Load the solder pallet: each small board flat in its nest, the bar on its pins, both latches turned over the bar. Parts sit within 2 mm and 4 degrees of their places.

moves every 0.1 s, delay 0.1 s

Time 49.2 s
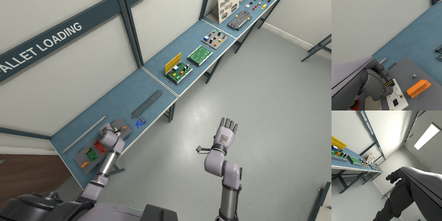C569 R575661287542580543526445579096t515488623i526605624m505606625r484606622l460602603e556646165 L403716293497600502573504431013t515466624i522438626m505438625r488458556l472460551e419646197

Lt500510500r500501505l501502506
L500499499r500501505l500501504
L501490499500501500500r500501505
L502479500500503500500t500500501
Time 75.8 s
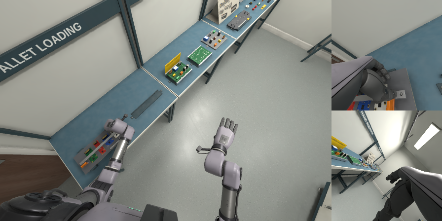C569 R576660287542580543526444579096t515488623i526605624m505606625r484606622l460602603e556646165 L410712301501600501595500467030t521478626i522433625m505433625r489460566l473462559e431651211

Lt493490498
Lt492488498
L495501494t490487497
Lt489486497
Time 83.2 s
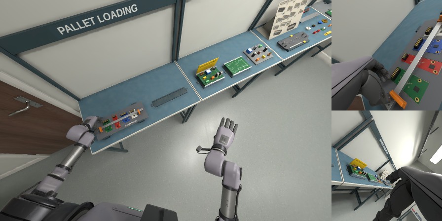C568 R574661288543580541529445578096t515488623i526605624m505606625r484606622l460602603e551646167 L378713311499600499507499400031t507479624i522433625m505433625r489460566l473462559e380629214

Lt517485498
Lt518484498
Lt518483497
Lt518482497
Lt518482496
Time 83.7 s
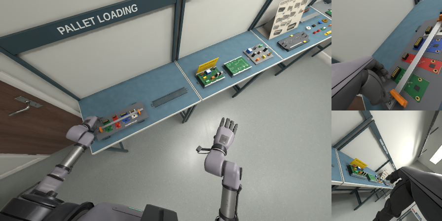C568 R574661288543580541529445578096t515488623i526605624m505606625r484606622l460602603e551646167 L377713310499600498507499400030t510478625i522433625m505433625r489460566l473462559e380629214

Lt517482496
L508499505t517481496
L503499502
L498498499t516481495
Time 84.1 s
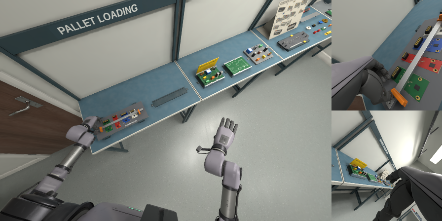C568 R574661288543580541529445578096t515488623i526605624m505606625r484606622l460602603e551646168 L377713310498600498507498400028t513476625i522433625m505433625r489460566l473462559e380629214

L497489499t514482495
L499478500t510485495i500499500m500499500
L508464497501495499500t508492496i500495500m500495500
L518457491501490499500t505501498i501492500m500492500
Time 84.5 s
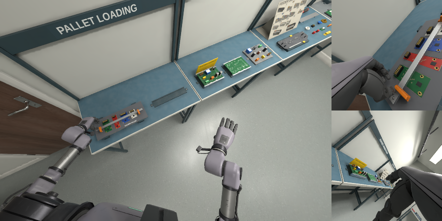C568 R574661288543580541529445578096t515488623i526605624m505606625r484606622l460602603e551646167 L374709309499600499507499400019t522467623i522433625m505432625r489460566l473462559e375623213

L526459482500485500500t492520503i501490500m500490500
L531462479500483500500t489522504
L534463479500482499500t490516502m500496500
L532466480500483499500i500498500
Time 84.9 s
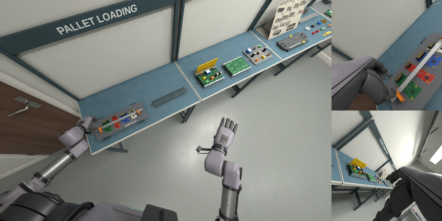C568 R575661289543580541529445578096t515488623i526605624m505606625r484606622l460602603e551646167 L384692303499600500525500403040t520478624i523422625m505422625r489460566l473462559e366611208

L525471483500485500500t498503500i500499500
L518481488499490500500
L509490493499495500500
hold
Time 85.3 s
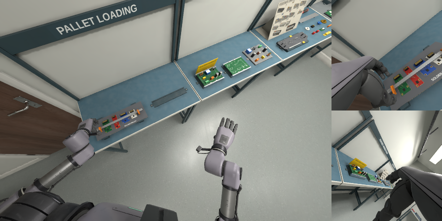C568 R575661289543580541529445578096t515488623i526605624m505606625r484606622l460602603e551646167 L394681296500600500543500410050t516485624i523421625m505421625r489460566l473462559e367611204

hold
hold
hold
hold
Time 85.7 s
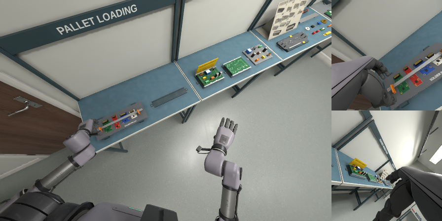C568 R575661289543580541529445578096t515488623i526605624m505606625r484606622l460602603e551646167 L395680296500600500545500411050t515486624i523421625m505421625r489460566l473462559e368611203

hold
hold
hold
hold
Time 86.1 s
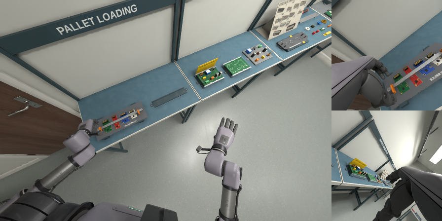C568 R575661289543580541529445578096t515488623i526605624m505606625r484606622l460602603e551646167 L395680296500600500545500411050t515486624i523421625m505421625r489460566l473462559e367611203

done
